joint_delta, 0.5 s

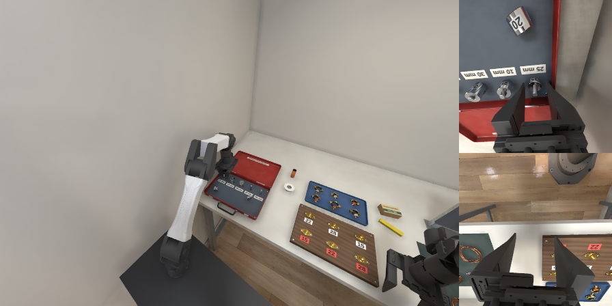R joints 0 26 94 59 91 1, 397 -302 76, 1 -1 -100, 1 100 -1, 75. L joints -18 54 59 59 89 -11, 505 452 21, 13 1 -99, -12 99 0, 42. Camera 22 51 713, 62 46 -64, 60 -80 0

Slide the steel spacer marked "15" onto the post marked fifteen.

L500500510493500500488
